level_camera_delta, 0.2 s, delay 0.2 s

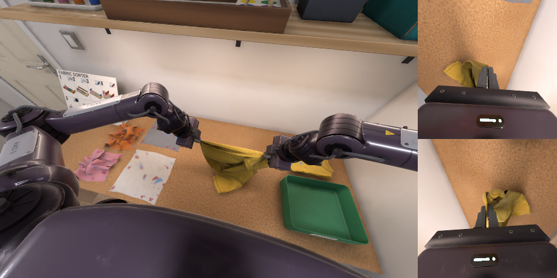R 233 492 276, -10 91 41, -25 38 -89, 4. L -50 492 353, 30 90 30, 24 -38 89, 2. Base. Camera 710, 0 81 59, 100 0 0

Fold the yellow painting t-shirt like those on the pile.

R509534526494499502496 L508534527494499502498 B500500500
